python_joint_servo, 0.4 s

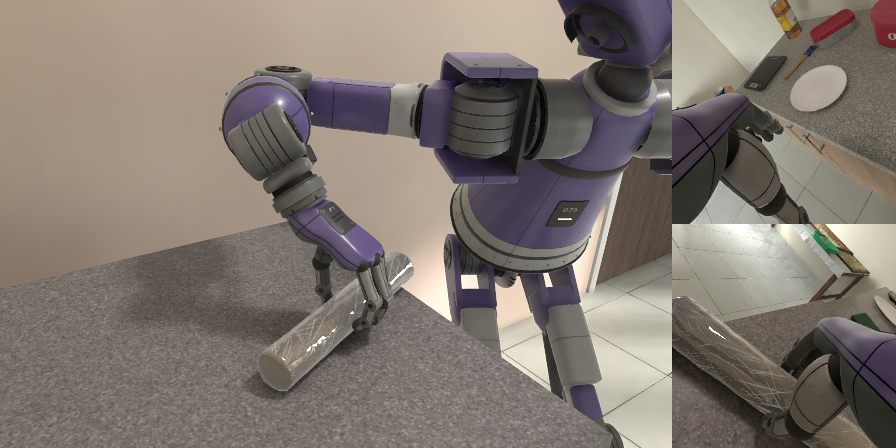R joints 121 116 -85 118 123 -71 -60, 308 -408 28, 0 0 -100, 55 84 0, 41, tips 16 18 124, 21 74 126, 4 73 125, -13 72 122. L joints 143 15 -74 81 71 -98 62, 585 -7 239, 0 0 -100, -100 0 0, 96, tips 15 12 123, 21 -106 124, 4 -106 125, -13 -107 122. Torso joints 319. Camera 891 -483 406, -91 9 -41, 9 100 2
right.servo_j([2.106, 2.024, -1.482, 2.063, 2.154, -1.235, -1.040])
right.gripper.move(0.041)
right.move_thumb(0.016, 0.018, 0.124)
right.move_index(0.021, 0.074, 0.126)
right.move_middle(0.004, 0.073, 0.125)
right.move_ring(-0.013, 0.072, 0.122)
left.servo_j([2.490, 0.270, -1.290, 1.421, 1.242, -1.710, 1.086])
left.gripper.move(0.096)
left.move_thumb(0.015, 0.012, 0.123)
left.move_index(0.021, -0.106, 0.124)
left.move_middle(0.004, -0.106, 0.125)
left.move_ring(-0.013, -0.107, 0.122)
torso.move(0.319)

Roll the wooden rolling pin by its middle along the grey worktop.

right.servo_j([2.107, 2.019, -1.483, 2.033, 2.176, -1.278, -1.104])
right.gripper.move(0.044)
right.move_thumb(0.016, 0.016, 0.124)
right.move_index(0.021, 0.076, 0.126)
right.move_middle(0.004, 0.074, 0.125)
right.move_ring(-0.013, 0.075, 0.122)
